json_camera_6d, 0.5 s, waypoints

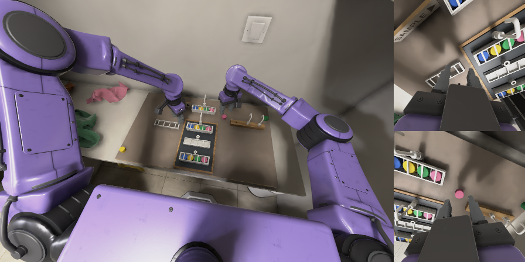R 155 -112 698, 0 52 86, 94 -29 18, 42. L -97 -68 674, 0 52 85, 61 68 -41, 41. Base. Head 9 59. Camera 629, 0 -51 -86
{"right": {"position": [0.155, -0.112, 0.698], "rotation": [-0.341, -0.805, 0.484, 0.940, -0.292, 0.177], "gripper": 0.042}, "left": {"position": [-0.097, -0.068, 0.674], "rotation": [0.793, -0.523, 0.313, 0.610, 0.676, -0.414], "gripper": 0.041}, "base": [0.000, 0.000, 0.000], "head": [0.151, 1.030]}

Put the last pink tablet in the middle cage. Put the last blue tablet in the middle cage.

{"right": {"position": [0.154, -0.100, 0.717], "rotation": [-0.342, -0.806, 0.483, 0.940, -0.293, 0.177], "gripper": 0.042}, "left": {"position": [-0.156, -0.190, 0.748], "rotation": [0.324, -0.813, 0.485, 0.946, 0.278, -0.165], "gripper": 0.041}, "base": [0.000, 0.000, 0.000], "head": [0.152, 1.029]}
